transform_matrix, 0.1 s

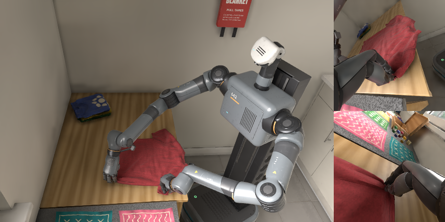R 703 -180 17, 0 1 -100, 67 74 0, 0, tips 16 38 124, 24 51 125, 6 51 125, -13 48 121. L 483 2 17, -1 0 -100, 0 100 0, 0, tips 16 -38 124, 24 -50 125, 6 -51 125, -13 -47 121. Base. Camera 944 582 1156, -43 -63 -65, -86 51 8
right matrix: -0.739 0.674 0.000 0.703 0.674 0.739 0.005 -0.180 0.004 0.004 -1.000 0.017; gripper: 0.000; thumb: 0.016 0.038 0.124; index: 0.024 0.051 0.125; middle: 0.006 0.051 0.125; ring: -0.013 0.048 0.121
left matrix: -1.000 0.001 -0.006 0.483 0.001 1.000 0.004 0.002 0.006 0.004 -1.000 0.017; gripper: 0.000; thumb: 0.016 -0.038 0.124; index: 0.024 -0.050 0.125; middle: 0.006 -0.051 0.125; ring: -0.013 -0.047 0.121
base: 0.000 0.000 0.000

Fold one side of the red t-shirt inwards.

right matrix: -0.738 0.675 -0.003 0.704 0.675 0.738 0.006 -0.181 0.006 0.002 -1.000 0.012; thumb: 0.022 0.072 0.106; index: 0.022 0.029 0.114; middle: 0.006 0.040 0.119
left matrix: -1.000 0.001 -0.012 0.483 0.001 1.000 0.006 0.003 0.013 0.006 -1.000 0.013; thumb: 0.021 -0.072 0.107; index: 0.022 -0.031 0.116; middle: 0.006 -0.040 0.120; ring: -0.013 -0.048 0.121
